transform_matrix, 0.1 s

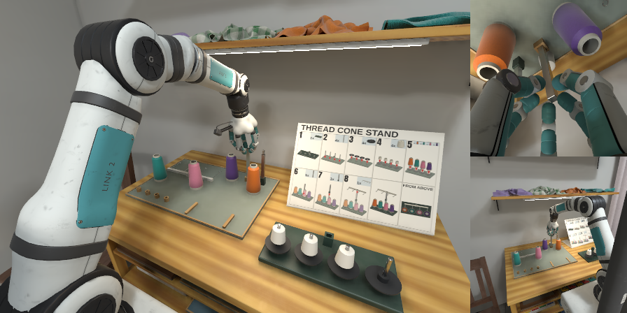R 720 25 165, 28 -1 -96, 96 0 28, 24, tips 0 -20 147, 20 -6 147, 11 16 147, -12 17 147, -19 -6 147. Base. Camera 11 -301 490, 80 43 -42, 46 -89 -3
matrix: 0.000 0.960 0.282 0.720 1.000 0.003 -0.011 0.025 -0.011 0.282 -0.959 0.165; gripper: 0.024; thumb: 0.000 -0.020 0.147; index: 0.020 -0.006 0.147; middle: 0.011 0.016 0.147; ring: -0.012 0.017 0.147; little: -0.019 -0.006 0.147
base: 0.000 0.000 0.000

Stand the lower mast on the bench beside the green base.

matrix: 0.000 0.959 0.283 0.728 1.000 0.003 -0.009 0.024 -0.010 0.283 -0.959 0.138; gripper: 0.016; thumb: 0.000 -0.015 0.147; index: 0.015 -0.004 0.147; middle: 0.009 0.013 0.147; ring: -0.010 0.014 0.147; little: -0.013 -0.004 0.147
